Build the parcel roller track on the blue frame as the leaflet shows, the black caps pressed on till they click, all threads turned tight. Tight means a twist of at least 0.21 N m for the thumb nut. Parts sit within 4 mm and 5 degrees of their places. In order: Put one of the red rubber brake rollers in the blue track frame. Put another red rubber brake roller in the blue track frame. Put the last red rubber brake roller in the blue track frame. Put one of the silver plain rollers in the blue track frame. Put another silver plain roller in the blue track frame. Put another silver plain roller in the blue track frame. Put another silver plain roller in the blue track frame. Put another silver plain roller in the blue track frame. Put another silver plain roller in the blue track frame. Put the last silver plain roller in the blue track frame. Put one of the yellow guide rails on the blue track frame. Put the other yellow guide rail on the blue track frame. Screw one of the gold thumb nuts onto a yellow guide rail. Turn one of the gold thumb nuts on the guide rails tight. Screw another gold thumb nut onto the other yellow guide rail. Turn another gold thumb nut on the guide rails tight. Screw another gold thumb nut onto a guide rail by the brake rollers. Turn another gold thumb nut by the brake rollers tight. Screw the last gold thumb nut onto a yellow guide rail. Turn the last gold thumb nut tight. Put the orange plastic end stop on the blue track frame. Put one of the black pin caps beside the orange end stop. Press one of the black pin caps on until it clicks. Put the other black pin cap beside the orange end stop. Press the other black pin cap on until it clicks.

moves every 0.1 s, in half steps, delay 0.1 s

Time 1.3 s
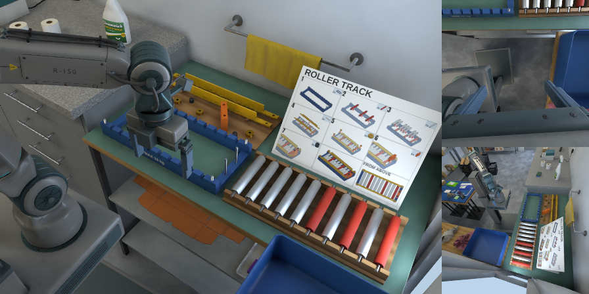C544 R472643385499600501587501451110e386575370

hold
B498500496
B492500487
B484500472
B477501457
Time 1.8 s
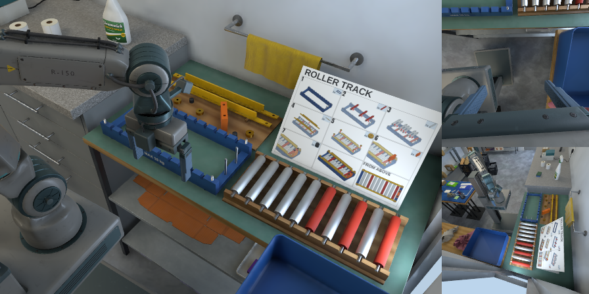C544 R471643380499600500586501449110e384575367

R499500496 B470502445
B464502436
B460503431
B457503425
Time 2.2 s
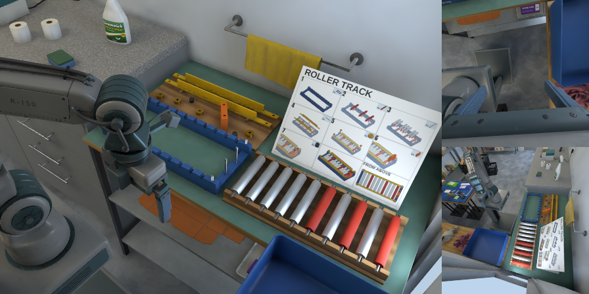C544 R462643353500600501575501434110e375575356

B456503422
B456503423
B458503425
B460503431
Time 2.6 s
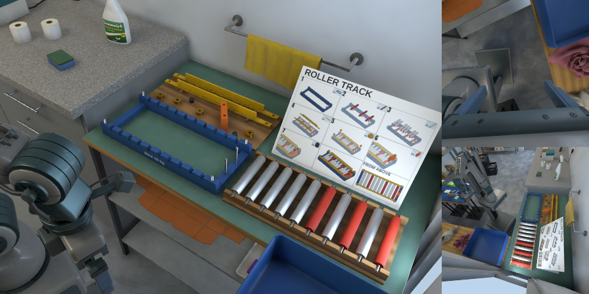C544 R444643322500600501559501419110e360575345

B465502440
B471502450
B478501462
B485501474
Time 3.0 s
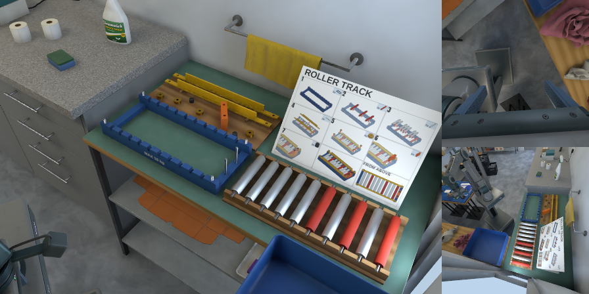C544 R427643304500600501545501411110e348575339

R501500502 B493501488
R502500503 B503501490
B514500480
B526500460
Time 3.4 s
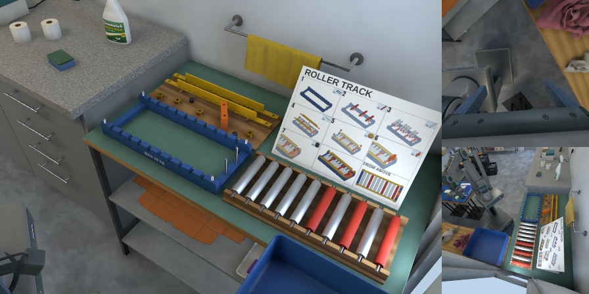C544 R426643301500600501542501409110e348575339

R502500499 B535499441
B541498430
B543497425
B543497428
